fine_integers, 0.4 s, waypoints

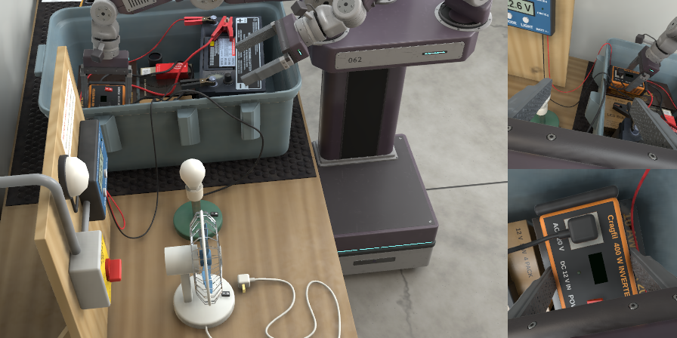R 107 -761 771, 22 -14 -97, 0 -99 14, 96. L 276 -408 1003, 1 -89 -45, -100 -2 0, 110. Camera 1589 -517 2036, -69 6 -72, 11 99 -2
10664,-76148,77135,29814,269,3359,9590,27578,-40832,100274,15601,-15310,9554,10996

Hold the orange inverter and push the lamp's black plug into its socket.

10657,-76150,76935,29754,298,3396,11000,27628,-40701,100333,15497,-15437,9546,10996
